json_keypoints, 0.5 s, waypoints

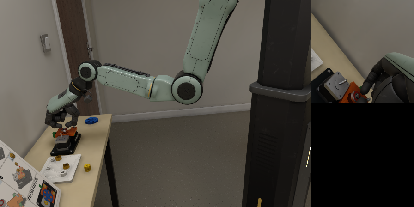R 556 354 912, 24 -8 -97, 53 84 7, 1, tips 22 42 129, 24 70 130, 8 52 90, -13 48 80. Base. Camera -307 644 1313, 69 -62 -36, -68 -73 -6
{"arm": {"points": [526.9, 363.2, 1027.7, 550.4, 345.3, 910.9, 561.3, 362.6, 912.2], "thumb": [22.3, 41.8, 128.8], "index": [24.5, 70.5, 130.3], "middle": [8.3, 52.4, 89.6], "ring": [-13.2, 48.0, 79.5]}, "base": [0.0, 0.0, 0.000]}

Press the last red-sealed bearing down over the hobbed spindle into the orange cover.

{"arm": {"points": [525.7, 363.7, 1013.5, 550.0, 345.2, 897.0, 560.9, 362.6, 898.3], "thumb": [22.2, 41.5, 128.8], "index": [24.5, 70.8, 130.3], "middle": [8.3, 52.2, 89.0], "ring": [-13.3, 48.3, 78.9]}, "base": [0.1, 0.0, -0.001]}
